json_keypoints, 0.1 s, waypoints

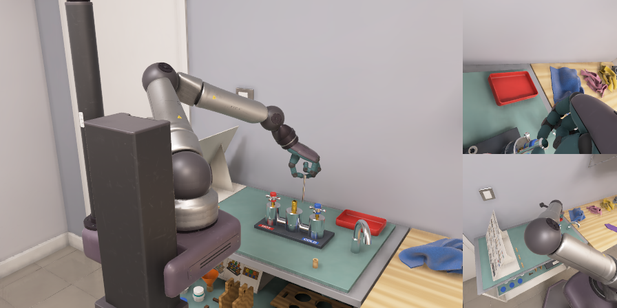R 566 -52 211, -1 0 -100, 61 -79 0, 3, tips 18 34 106, 18 58 109, 7 45 65, -10 42 58, -21 41 52. Base. Camera -608 -609 724, 77 56 -32, 58 -81 -1
{"arm": {"points": [566.5, -51.3, 331.1, 558.8, -42.6, 211.2, 572.6, -60.5, 211.1], "thumb": [18.0, 33.6, 106.0], "index": [18.4, 57.8, 108.5], "middle": [6.6, 44.7, 64.5], "ring": [-9.9, 41.5, 57.9], "little": [-21.4, 40.9, 52.4]}, "base": [0.0, 0.0, 0.000]}

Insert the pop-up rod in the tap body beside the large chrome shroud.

{"arm": {"points": [605.0, -21.4, 273.6, 598.7, -13.9, 153.6, 611.5, -29.3, 153.7], "thumb": [18.3, 36.4, 105.1], "index": [19.3, 52.7, 106.0], "middle": [6.6, 44.8, 64.5], "ring": [-10.4, 41.1, 58.6], "little": [-21.0, 41.0, 52.3]}, "base": [0.0, -0.5, 0.000]}
